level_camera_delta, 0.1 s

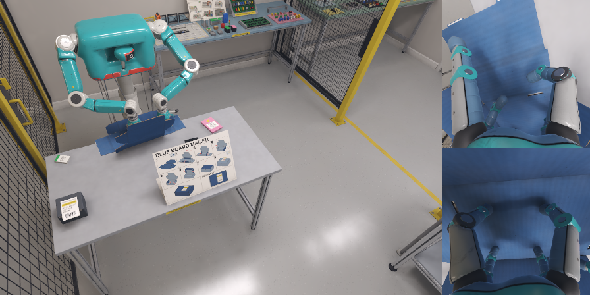R -475 1320 1313, 1 100 0, 94 -1 -33, 99, tips 0 -56 122, 56 0 123, 0 57 123, -56 0 123. L -299 1305 1392, 7 100 7, 83 -1 -56, 47, tips 0 30 111, 92 0 113, 0 -30 111, -94 0 110. Base. Camera 2185, 4 74 68, 100 -5 0

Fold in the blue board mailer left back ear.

R497512501499500502501t500500501i505500501m500500500r500500500 L500502494500500500499t500500500i503500497m500500501r496500495 B500500500
